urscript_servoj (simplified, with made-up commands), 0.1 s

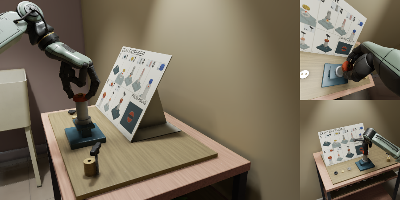R joints -59 11 105 -35 -99 60, 434 368 171, 1 0 -100, 98 -20 1, 39, tips 20 26 149, 31 84 150, 8 84 150, -13 51 67. Torso joints 806. Camera 544 -419 376, 14 95 -29, 99 -15 -1
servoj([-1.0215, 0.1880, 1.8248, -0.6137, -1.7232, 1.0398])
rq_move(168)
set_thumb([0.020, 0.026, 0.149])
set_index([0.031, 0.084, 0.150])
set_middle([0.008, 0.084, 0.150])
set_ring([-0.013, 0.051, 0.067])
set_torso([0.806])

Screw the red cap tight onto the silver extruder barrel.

servoj([-1.0489, 0.2844, 1.6889, -0.6911, -1.9039, 1.3345])
rq_move(201)
set_thumb([0.021, 0.035, 0.147])
set_index([0.030, 0.078, 0.149])
set_middle([0.007, 0.079, 0.149])
